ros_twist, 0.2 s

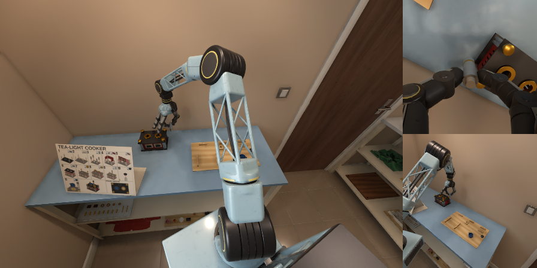R 819 -15 1073, -1 3 -100, -13 99 3, 15, tips 0 -20 175, 30 99 175, 0 18 178, -30 105 172. Base. Camera 13 165 1759, 63 -33 -70, -46 -89 0

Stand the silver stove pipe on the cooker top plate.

twist: {linear: {x: 0.144, y: 0.184, z: 0.003}, angular: {x: 0.01, y: -0.01, z: -0.02}}
gripper: {position: 0.001}
thumb: {thumb_x: 0.000, thumb_y: 0.000, thumb_z: 0.000}
index: {index_x: 0.000, index_y: 0.000, index_z: 0.000}
middle: {middle_x: 0.000, middle_y: 0.000, middle_z: 0.000}
ring: {ring_x: 0.000, ring_y: 0.000, ring_z: 0.000}
cmd_vel: {linear: {x: 0.000, y: 0.000}, angular: {z: 0.00}}
